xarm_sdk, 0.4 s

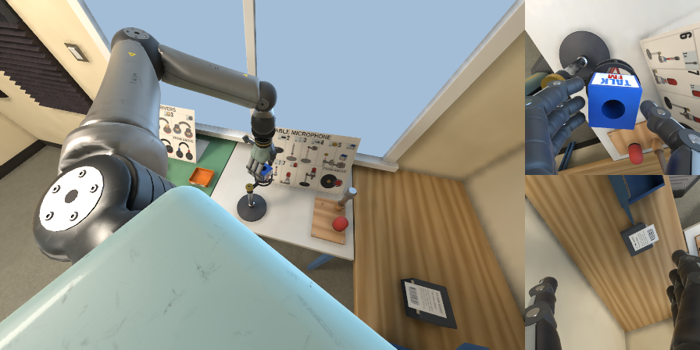R 408 -535 473, 0 0 -100, 0 100 0, 126, tips 0 -75 145, 23 74 147, 0 74 147, -23 74 147. L 453 309 244, -1 -1 -100, 100 -8 -1, 64, tips 0 42 145, 23 -40 147, 0 -40 146, -23 -40 147. Base. Head 38 55. Camera 111 44 818, 45 36 -82, 62 -78 0
right.set_servo_cartesian([407.8, -535.0, 473.2, 179.9, -0.1, -180.0])
right.set_gripper_position(850)
right.move_thumb(0.0, -75.3, 145.1)
right.move_index(23.0, 73.6, 146.7)
right.move_middle(0.0, 73.6, 146.7)
right.move_ring(-23.0, 73.6, 146.7)
left.set_servo_cartesian([452.6, 309.2, 243.9, -179.6, 0.8, 85.2])
left.set_gripper_position(429)
left.move_thumb(0.0, 41.7, 144.8)
left.move_index(23.0, -40.0, 146.7)
left.move_middle(0.0, -39.6, 146.4)
left.move_ring(-23.0, -39.7, 146.5)
base.move(0.0, 0.0, 0.0)
head.move(38.3, 54.9)

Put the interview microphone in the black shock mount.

right.set_servo_cartesian([407.1, -534.6, 473.7, 180.0, -0.1, -180.0])
left.set_servo_cartesian([478.4, 262.4, 291.5, -179.3, 0.5, 88.2])
left.set_gripper_position(355)
left.move_thumb(0.0, 32.3, 143.9)
left.move_index(23.0, -34.8, 146.7)
left.move_middle(0.0, -34.3, 146.4)
left.move_ring(-23.0, -34.4, 146.5)
base.move(0.0, 0.1, 0.0)
head.move(38.1, 54.9)
